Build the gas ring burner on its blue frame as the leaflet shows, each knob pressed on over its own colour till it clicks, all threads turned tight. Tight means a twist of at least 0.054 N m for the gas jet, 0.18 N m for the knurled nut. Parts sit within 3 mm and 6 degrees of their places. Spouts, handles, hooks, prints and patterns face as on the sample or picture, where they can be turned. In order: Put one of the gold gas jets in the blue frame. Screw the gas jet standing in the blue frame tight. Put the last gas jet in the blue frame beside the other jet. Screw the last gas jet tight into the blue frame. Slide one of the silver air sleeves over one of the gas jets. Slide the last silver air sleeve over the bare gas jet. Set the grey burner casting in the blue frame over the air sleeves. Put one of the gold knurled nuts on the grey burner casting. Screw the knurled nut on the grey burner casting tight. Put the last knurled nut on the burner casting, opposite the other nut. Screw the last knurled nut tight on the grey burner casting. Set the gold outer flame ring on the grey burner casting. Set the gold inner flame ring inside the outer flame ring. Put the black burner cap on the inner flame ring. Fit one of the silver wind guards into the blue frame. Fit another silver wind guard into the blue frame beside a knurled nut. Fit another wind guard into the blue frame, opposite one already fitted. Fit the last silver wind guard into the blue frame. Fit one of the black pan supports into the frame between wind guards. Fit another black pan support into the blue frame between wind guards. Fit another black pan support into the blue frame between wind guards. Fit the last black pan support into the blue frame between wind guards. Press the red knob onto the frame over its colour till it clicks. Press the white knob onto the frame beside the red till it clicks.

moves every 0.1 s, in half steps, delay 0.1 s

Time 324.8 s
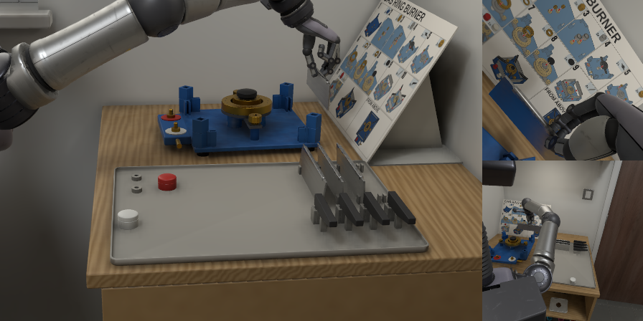C521 R540599635500600500598500518002t513531604i519546605m506546605r492536547e468559571

R460504600
R469518576
R479532548
R489530524
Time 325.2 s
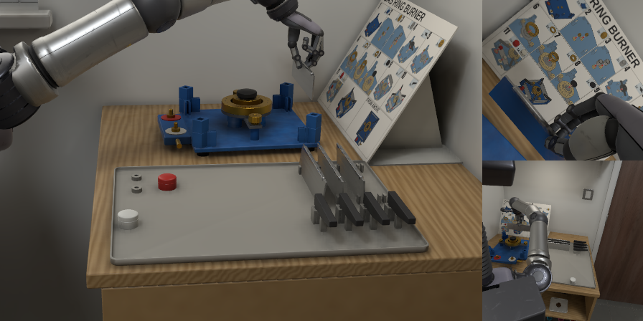C521 R534601652500600500598501519002t513531604i519546605m506546605r492536547e465561587

R493520509
hold
hold
hold
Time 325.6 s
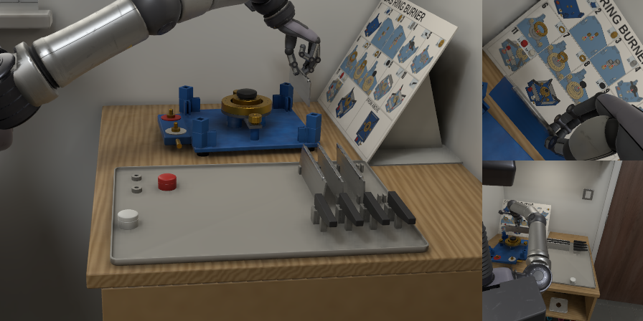C521 R533604653500600500598500519002t513531604i519546605m506546605r492536547e465562588

R498502494502494495500
R497508493503490492500
R496518491503490492500
R494526496
R496532500
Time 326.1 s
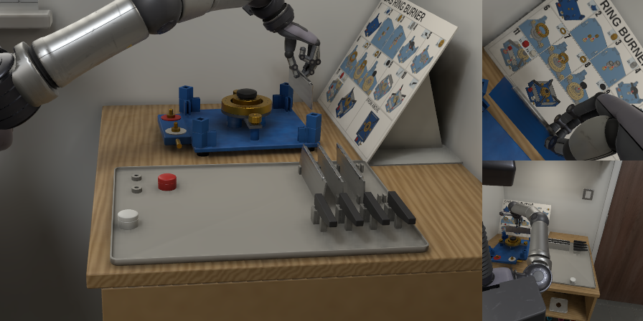C521 R534606652503600501597497524002t513531604i519546605m506546605r492536547e466561583

R496530502
R496520502e507512495
hold
hold
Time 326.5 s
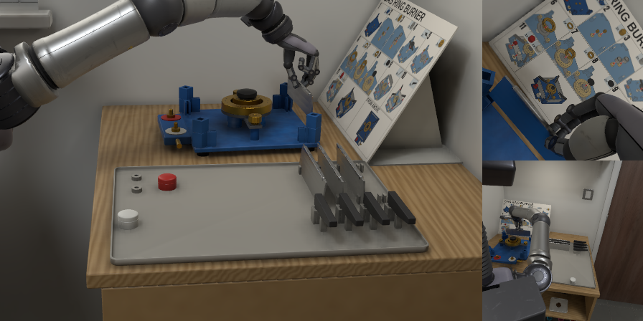C521 R533611652503600501597496524002t513531604i519546605m506546605r492536547e466562583

R497498499
hold
hold
R496498500502500499500
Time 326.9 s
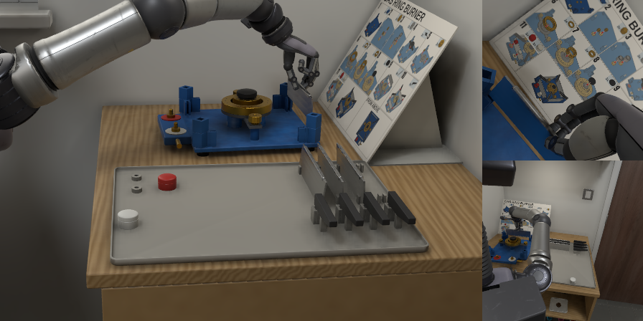C521 R533612652503600502597496524002t513531604i519546605m506546605r492536547e467562583

R496500500504500500500
R496502500
R498504501
R498508501
